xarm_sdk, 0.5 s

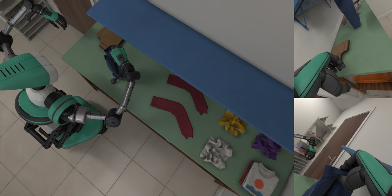R 556 -260 342, 24 72 -65, 22 61 76, 0, tips 15 35 122, 21 49 125, 3 46 125, -12 47 122, -27 49 110. L 547 282 147, 7 -16 -99, -40 90 -17, 43, tips 15 -18 124, 21 -76 126, 4 -76 125, -13 -76 121, -27 -78 109. Base. Camera 267 -744 1219, 21 17 -96, 61 -79 0
right.set_servo_cartesian([555.7, -260.0, 341.7, 130.5, -0.6, 160.8])
right.set_gripper_position(0)
right.move_thumb(15.1, 34.7, 122.0)
right.move_index(21.3, 49.2, 125.3)
right.move_middle(3.3, 46.2, 125.1)
right.move_ring(-12.4, 46.9, 122.0)
right.move_little(-27.1, 49.3, 109.6)
left.set_servo_cartesian([546.6, 282.4, 147.1, -170.2, -0.2, -155.8])
left.set_gripper_position(382)
left.move_thumb(15.1, -17.7, 124.1)
left.move_index(20.8, -75.7, 125.6)
left.move_middle(4.2, -75.9, 125.2)
left.move_ring(-12.5, -76.3, 121.3)
left.move_little(-27.4, -78.4, 109.3)
base.move(0.0, 0.0, 0.0)

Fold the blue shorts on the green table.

right.set_servo_cartesian([554.8, -219.5, 344.3, 128.4, -0.7, 152.1])
right.move_thumb(20.2, 66.5, 105.9)
right.move_index(18.1, 25.3, 112.3)
right.move_middle(5.5, 35.6, 118.5)
right.move_ring(-12.4, 46.8, 122.0)
right.move_little(-27.5, 49.7, 109.6)
left.set_servo_cartesian([546.6, 282.6, 147.0, -170.2, -0.2, -155.8])
left.set_gripper_position(383)
left.move_thumb(14.8, -17.1, 124.3)
left.move_index(20.8, -75.6, 125.6)
left.move_middle(3.8, -76.3, 125.0)
left.move_ring(-12.5, -76.1, 121.6)
left.move_little(-27.1, -77.9, 109.1)
base.move(0.0, 0.1, 0.0)
